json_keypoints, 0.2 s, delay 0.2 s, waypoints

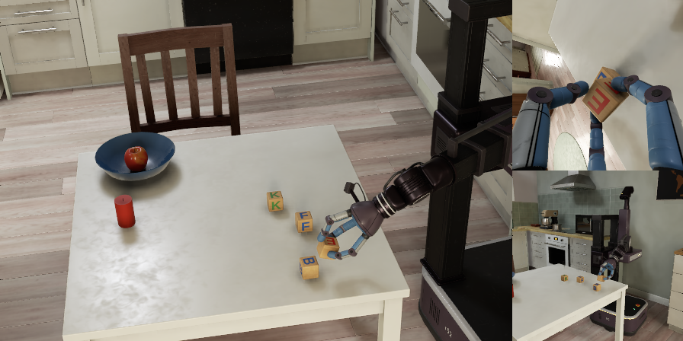R 226 -740 87, -12 -82 -56, 8 55 -83, 37, tips 0 -22 145, 26 13 146, -26 12 147. Camera 1657 -1276 1280, -82 21 -54, 28 96 -5
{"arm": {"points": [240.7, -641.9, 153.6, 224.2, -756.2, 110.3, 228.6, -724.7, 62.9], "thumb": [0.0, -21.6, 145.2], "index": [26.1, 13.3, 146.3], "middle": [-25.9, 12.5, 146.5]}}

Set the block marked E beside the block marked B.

{"arm": {"points": [244.0, -636.1, 135.5, 230.6, -734.8, 65.4, 234.7, -705.2, 35.6], "thumb": [0.0, -17.3, 143.9], "index": [15.7, 8.0, 142.6], "middle": [-14.7, 8.1, 143.1]}}
